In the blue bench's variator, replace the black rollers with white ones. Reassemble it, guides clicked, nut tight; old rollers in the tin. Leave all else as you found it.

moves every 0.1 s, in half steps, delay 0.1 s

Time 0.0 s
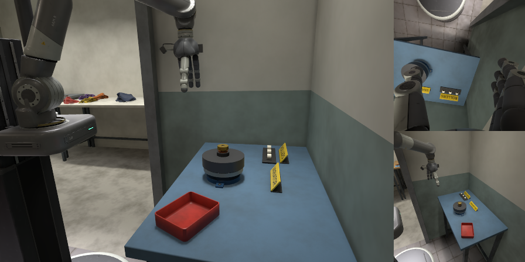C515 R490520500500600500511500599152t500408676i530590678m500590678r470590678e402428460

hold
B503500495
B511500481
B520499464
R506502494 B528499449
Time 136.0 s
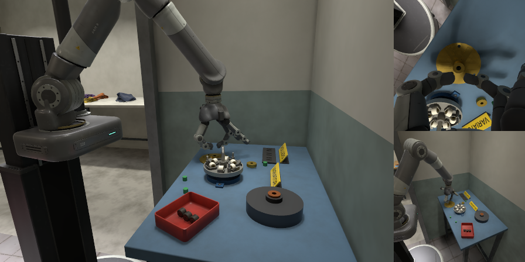C515 R514580475502600501591498541016t500479658i530625657m500518660r470625657e448441449

hold
hold
R501514498t500495500m500505500
R501528498t500491500m500509500
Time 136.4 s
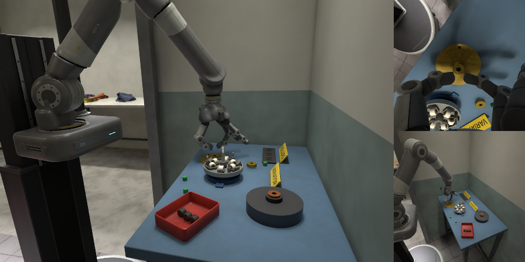C515 R514582475501600501591499541020t500477658i530625657m500520660r470625657e449441449

R501536498
R500536500
R500528500
R500520500
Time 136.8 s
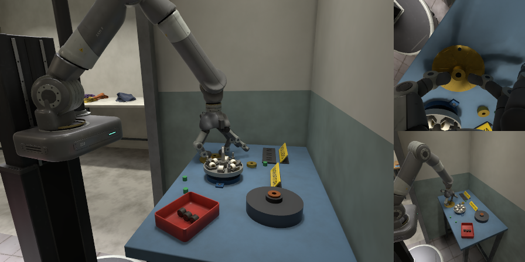C515 R514589475501600501591499541034t500470657i530625657m500527660r470625657e453445449

R500510500
hold
hold
Rt500506500m500496500
Rt500507500m500495500
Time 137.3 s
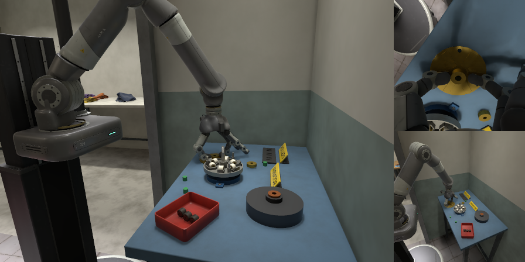C515 R514589475501600501591499541034t500470658i530625657m500527660r470625657e454445450

Rm500495500
Rt500499500m500495500
Rt500499500m500497499
Rt500503498i500497503m500492496r500497503
Rt500507496i500493506m500488493r500493506
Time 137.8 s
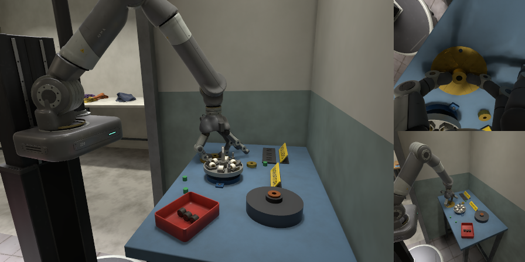C515 R514589475501600501591498541026t500473658i530625657m500522660r470625657e454445450

Rt500508496i500492507m500488494r500491508
R500498500t500509496i500492506m500487494r500492506
R500486500i500492506r500492506
R501470498501502498500i500492506r500493505
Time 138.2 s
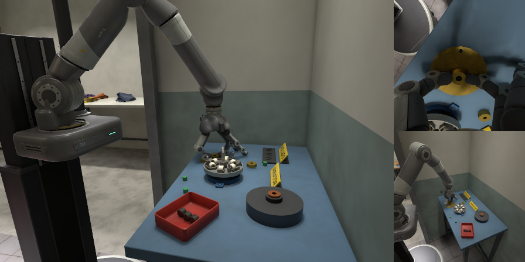C515 R514589475501600501591499541023t500475657i530615665m500521659r470614666e453445449

R500440487501510498500i500492505r500497502
R502412473500522500500i500493505
R506400449499542502500
R508404425499564502500i500496502
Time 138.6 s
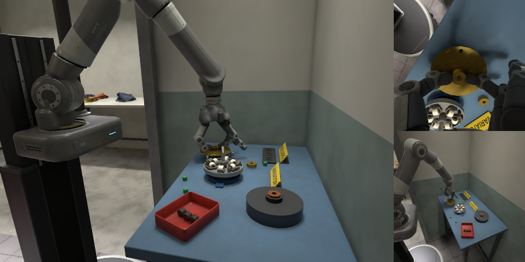C515 R515571469502600500597498524022t500475657i530607671m500521659r470605672e443437447

R510422404500582500500i500501499
R512440392500594500500
R514464387499598502500i500498501
R513486391499594502500
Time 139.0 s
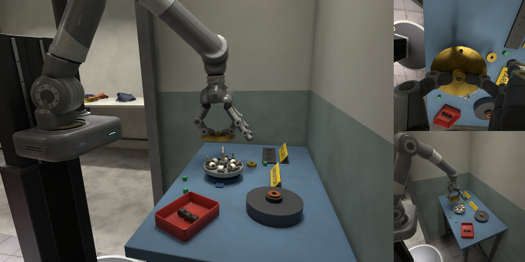C515 R517558449502600499594498465022t500475657i530607671m500521659r470605672e435433443

R508510423500566500500
R503522459500534500500i500497502
R501518485498514499500
hold
